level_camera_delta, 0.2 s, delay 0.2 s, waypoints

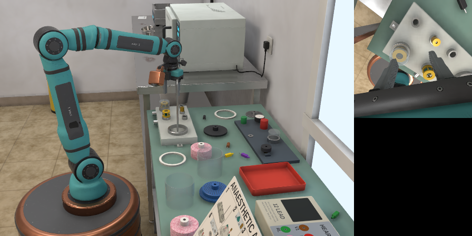R -35 715 1885, 0 100 0, 84 0 -54, 62. Base. Camera 849, 0 41 91, 100 1 0

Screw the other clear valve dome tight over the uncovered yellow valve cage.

R619488445500479500500 B500500500
